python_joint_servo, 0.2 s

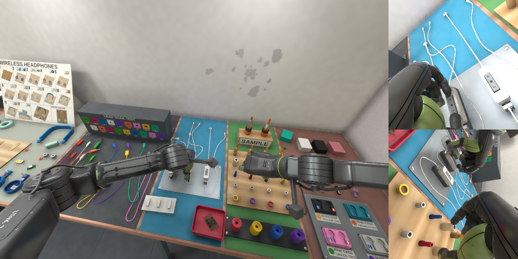R joints 104 67 -129 127 -142 28 -170, 447 -208 90, 48 -16 -86, 33 94 1, 26, tips 15 19 125, 15 75 125, 6 43 74, -10 40 66, -22 39 60. L joints 61 23 -81 102 31 -78 70, 496 14 27, -3 -1 -100, -99 15 3, 18, tips 16 -23 105, 17 -69 105, 6 -44 73, -10 -40 65, -21 -39 59. Torso joints 429. Base. Camera 115 -2 585, 75 -1 -67, -1 -100 0
right.servo_j([1.821, 1.163, -2.252, 2.224, -2.482, 0.482, -2.961])
right.gripper.move(0.026)
right.move_thumb(0.015, 0.019, 0.125)
right.move_index(0.015, 0.075, 0.125)
right.move_middle(0.006, 0.043, 0.074)
right.move_ring(-0.010, 0.040, 0.066)
right.move_little(-0.022, 0.039, 0.060)
left.servo_j([1.064, 0.404, -1.407, 1.772, 0.535, -1.370, 1.216])
left.gripper.move(0.018)
left.move_thumb(0.016, -0.023, 0.105)
left.move_index(0.017, -0.069, 0.105)
left.move_middle(0.006, -0.044, 0.073)
left.move_ring(-0.010, -0.040, 0.065)
left.move_little(-0.021, -0.039, 0.059)
torso.move(0.429)
base.move(0.000, 0.000, 0.000)

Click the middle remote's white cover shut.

right.servo_j([1.824, 1.159, -2.253, 2.219, -2.476, 0.479, -2.964])
right.gripper.move(0.025)
right.move_thumb(0.015, 0.018, 0.125)
right.move_middle(0.006, 0.044, 0.073)
right.move_little(-0.021, 0.039, 0.060)
left.servo_j([1.031, 0.411, -1.436, 1.778, 0.463, -1.350, 1.244])
left.gripper.move(0.014)
left.move_thumb(0.017, -0.025, 0.105)
left.move_index(0.017, -0.065, 0.106)
left.move_middle(0.006, -0.044, 0.071)
left.move_ring(-0.010, -0.040, 0.063)
left.move_little(-0.020, -0.039, 0.057)
